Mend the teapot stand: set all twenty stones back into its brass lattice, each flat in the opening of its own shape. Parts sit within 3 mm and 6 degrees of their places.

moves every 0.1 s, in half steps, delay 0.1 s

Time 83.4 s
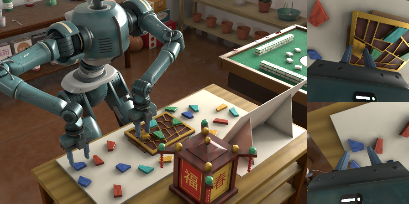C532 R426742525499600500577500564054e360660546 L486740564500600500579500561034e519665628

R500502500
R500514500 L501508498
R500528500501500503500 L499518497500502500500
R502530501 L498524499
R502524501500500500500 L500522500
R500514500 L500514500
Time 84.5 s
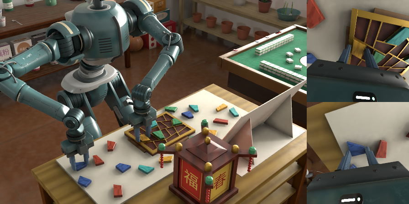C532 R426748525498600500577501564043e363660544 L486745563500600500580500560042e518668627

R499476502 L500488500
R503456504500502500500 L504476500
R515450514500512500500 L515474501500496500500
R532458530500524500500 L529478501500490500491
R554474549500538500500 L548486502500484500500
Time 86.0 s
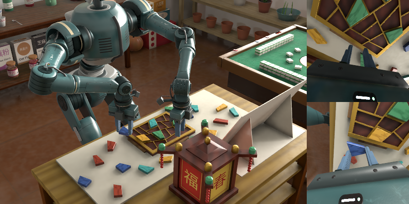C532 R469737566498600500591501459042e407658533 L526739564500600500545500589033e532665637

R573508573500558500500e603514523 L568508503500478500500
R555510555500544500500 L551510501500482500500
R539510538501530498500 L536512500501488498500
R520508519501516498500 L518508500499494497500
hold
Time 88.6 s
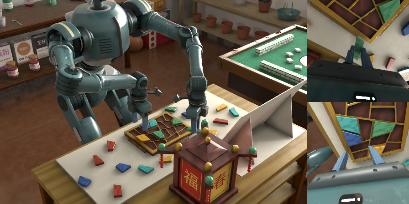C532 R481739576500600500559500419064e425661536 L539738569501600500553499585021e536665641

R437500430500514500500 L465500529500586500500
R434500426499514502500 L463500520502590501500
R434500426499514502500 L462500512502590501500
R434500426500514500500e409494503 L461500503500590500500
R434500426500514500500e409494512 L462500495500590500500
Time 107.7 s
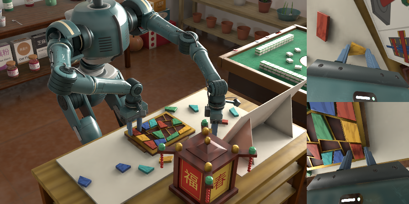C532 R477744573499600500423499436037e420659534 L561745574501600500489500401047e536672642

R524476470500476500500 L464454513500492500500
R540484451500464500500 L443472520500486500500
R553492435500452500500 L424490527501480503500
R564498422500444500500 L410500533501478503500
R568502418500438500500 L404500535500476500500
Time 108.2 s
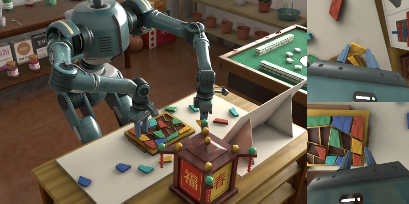C532 R486739561499600500445499416037e421657535 L547737579501600500501500400047e544665651

R567500415500436500500 L400500535500476500500
R566500417500436500500 L400500535502474501500
R564502422501440498500 L407502534501476503500
R557506430499446497500 L418506530499480502500
R543512446498458499500 L437512522500484500500
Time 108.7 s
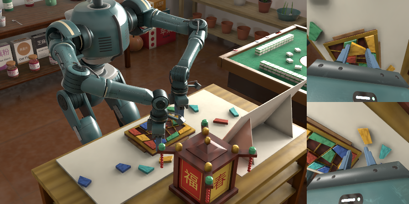C532 R503740540498600501497501400037e432660538 L522737588500600499522499402047e548662656

R530516463498470499500 L454516515502488501500
R516514481 L476512508
hold
hold
hold
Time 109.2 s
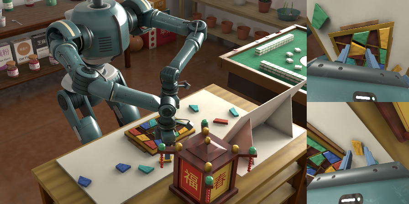C532 R508743533499600500514500401037e438664541 L514740591500600500529500404047e547664655

R498512499 L500510500
R498522499 L500520500
R500526500 L500524500
R500520500 L501520498
R500514500 L500514500
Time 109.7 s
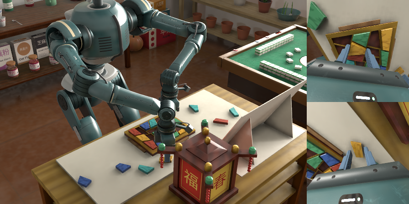C532 R508747533499600500514500401037e439665541 L514743591500600500529500404047e547666655

R500508500498500499485 L500508500498500499510
L500502500498500499508
hold
hold
R500496500 L500498500
R500476500 L500488500
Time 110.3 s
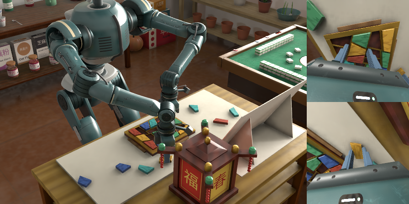C532 R508748533499600499514499401026e439666542 L514745591500600499529499404055e547667654

R498456504502502501500 L500476504500502500500
R489450521502520501500 L500474522500510500500
R480458544500542500500 L502480546500520500484
R469476570500566500500 L504488572500532500500
R462490588500582500500 L504496589502540501500
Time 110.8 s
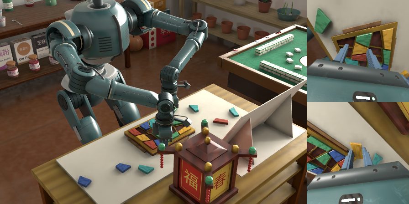C532 R506739538499600500500500400026e435661539 L514740595500600499522499402055e549664658

R458498597500592500500 L503500600502544501500
R457502599502596501500 L504500603500544500500
R463508582502582501500 L504506585500538500500
R475514559502560501500e503500499 L502514562503528499500
R486512533500534500500e506500501 L502512532503516499500
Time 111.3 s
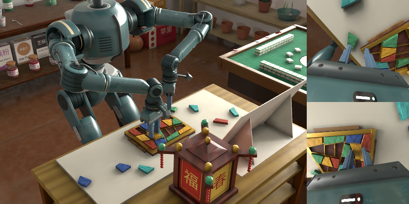C532 R496738561500600499431499428026e430658537 L515740620499600499485499401039e557661678

Re504498502 L501506512
R499500502500502500500
hold
hold
R501508498 L500510500
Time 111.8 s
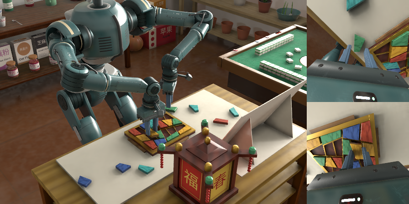C532 R494740565500600499421499439026e430658537 L515741624500600500478500402039e557661681

R503518499502500501500 L500522500
R503522499 L500526500
R502516501 L500522500
R500510500 L500516500
R500504500500502500510 L500508500500500500484
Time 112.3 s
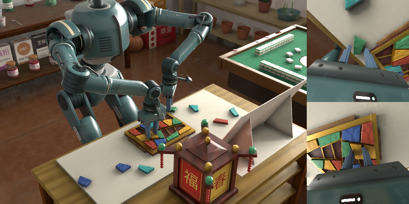C532 R495743565499600500421499439026e431660538 L515746624500600500478500402039e557664680

R500502500500502500508
R500500500500500500500 L500500500
hold
hold
R500496500 L500482500e502482501
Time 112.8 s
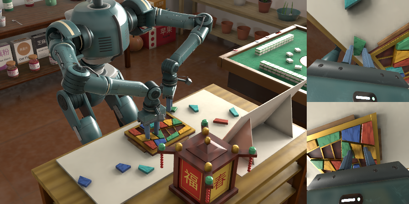C532 R495744565499600500420499440034e431660538 L515747624500600500478500402028e557665680

R498488499 L500458500
R486482488500498500500 L496450489500496500500
R471482472500494500508 L490456479500490500500
R451486451500490500500 L483470462500482500500
R431490432500488500500 L477484448500478500500
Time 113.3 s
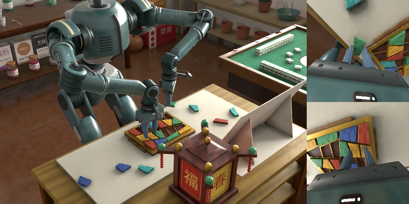C532 R492741563499600500421499438038e427659536 L514738622500600500481500402028e557660679

R418496418500486500500 L472496439500474500500
R412500413500484500500 L472500435500470500500
R409500409500482500500e399492496 L472500432499470502500
R409500409500484500500 L472498432499470502500
R409500409499484502500 L471500434498470499500
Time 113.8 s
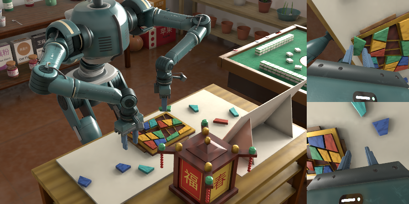C532 R471740542499600500430500428042e402657533 L508737606499600500505500400028e552661664

R407502408499482502500 L471500434498470499500
R409500409500482500500 L472500432500470500500
R411498410500484500500 L472500432500470500500
R414502417499484502500 L473502437498472499500
R422506423499484502500 L477506444498474499500
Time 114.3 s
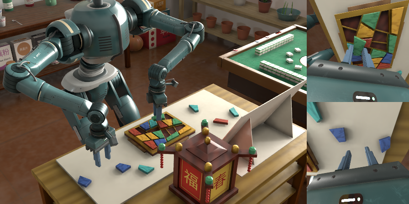C532 R449739521499600501441500419042e380657536 L501737590499600500530500405028e542664648

R438512440500488500500 L482510455500480500500
R457514456498492499500 L487514469500486500500
R476510477 L493510483
hold
hold
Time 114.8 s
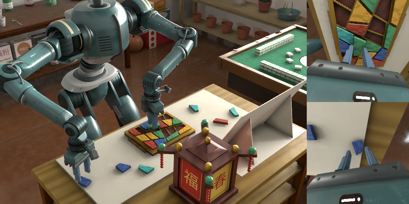C532 R432742505499600500450500413042e373659539 L496739578500600500547500412028e535666640

L500500500
L500500500500498500500
R502512501500498500500 L500508500
R502524501 L500518500500500500500
R500530500 L500520500
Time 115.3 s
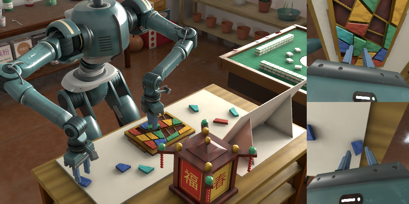C532 R432744505499600500450499413042e373659539 L496740578500600500548500412028e535667640

R500524500 L499516502
R500516500 L499510502
R500508500500500500484e506496496 L500506500500500500510
L500502500500500500508
L500500500
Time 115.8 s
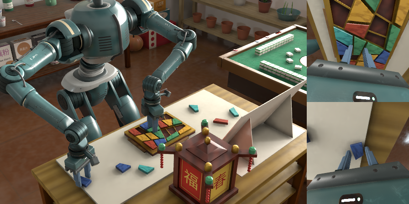C532 R432748505499600500451499413038e375660538 L496743578500600500548500412036e534669640

hold
R500498500
R500482500 L500494500
R501460503 L500488500
R512450513500488500500 L507484508500502500500
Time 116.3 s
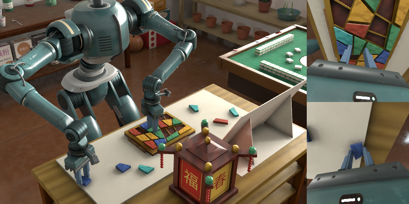C532 R432746505499600500450499413031e374659538 L496743578500600500548500412036e534669640

R529456526502474501500 L518484518500504500524
R554472545502458501500 L533486528500506500500
R571486563500442500500 L544490538500510500500
R584494574500430500500 L553494547500512500500
R590498579500424500500 L555498550500512500500
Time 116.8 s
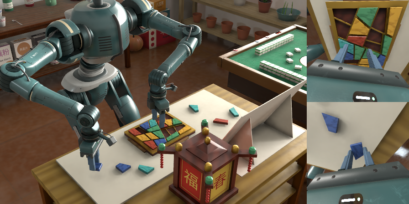C532 R442738513499600500477500403031e377657537 L502739583500600500544500410057e540666645

R593500583502420501500e580488480 L557500551500512500500e525496530
R593500583500420500500e591486483 L559500552500512500500e537484559
R594498581500422500500e593490489 L560500555500512500500
R593500583501422498500e597496495 L558500554500512500500
R595500583503422499500e598500500 L557500551500514500500
